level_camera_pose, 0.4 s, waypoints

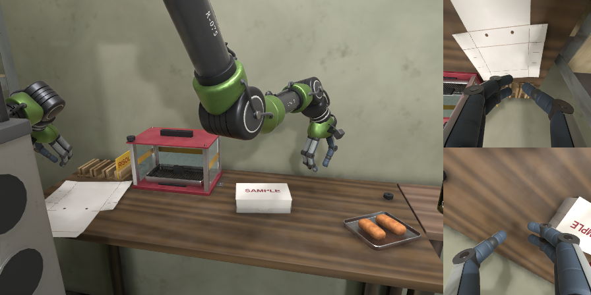R 289 378 923, 1 100 0, -88 0 -47, 34, tips 0 -26 145, 12 25 147, -12 25 147. L -491 340 906, 7 89 45, -97 -5 23, 15, tips 0 17 145, 12 -15 147, -12 -15 147. Base. Camera 488, -1 33 94, 100 2 0
R572594481501600500412500453034t500500500i500500500m500500500 L377585476507589545403495523015t500500500i500500500m500500500 B500500500

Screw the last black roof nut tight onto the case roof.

R574595480500600500412500453034t500501500 L379585476506589545403495523015i500499500 B500410501
